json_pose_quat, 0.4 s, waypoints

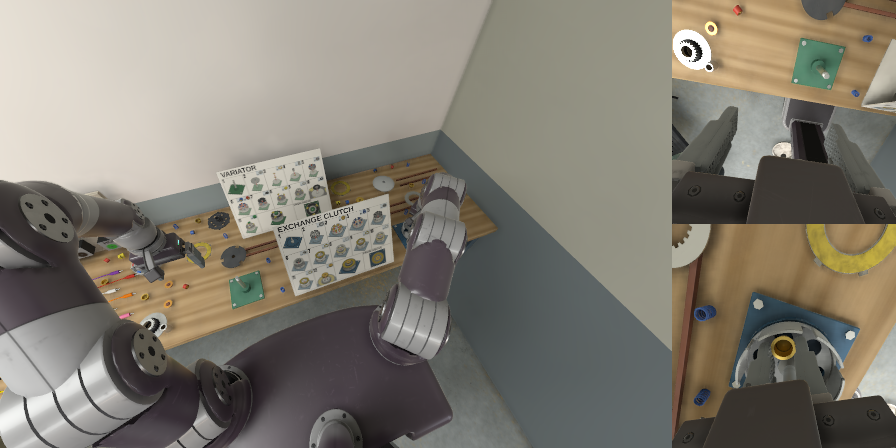R 447 -567 901, 8 -14 -99, -87 -49 0, 24. L 407 276 1159, 0 0 -100, 0 -100 0, 94. Base. Camera 11 -26 1754, 54 -19 -82, -34 -94 0
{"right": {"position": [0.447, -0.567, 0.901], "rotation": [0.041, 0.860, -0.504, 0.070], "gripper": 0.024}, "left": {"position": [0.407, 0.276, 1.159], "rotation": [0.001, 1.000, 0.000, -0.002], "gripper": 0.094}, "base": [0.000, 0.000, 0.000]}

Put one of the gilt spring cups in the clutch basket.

{"right": {"position": [0.447, -0.567, 0.897], "rotation": [0.041, 0.860, -0.503, 0.071], "gripper": 0.012}, "left": {"rotation": [0.000, 1.000, 0.000, -0.001]}}
